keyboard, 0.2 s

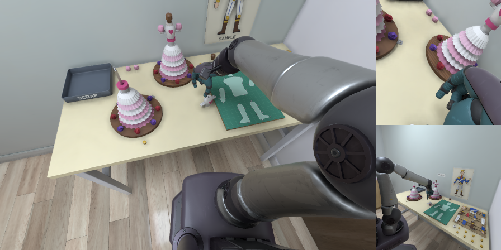R 49 449 435, -5 100 -4, -62 0 78, 29, tips 15 16 124, 15 77 126, 7 43 74, -10 41 66, -21 39 60. Base. Camera 547, 0 86 52, 100 0 0

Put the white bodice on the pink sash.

> d20 f14 w2 i1 l2
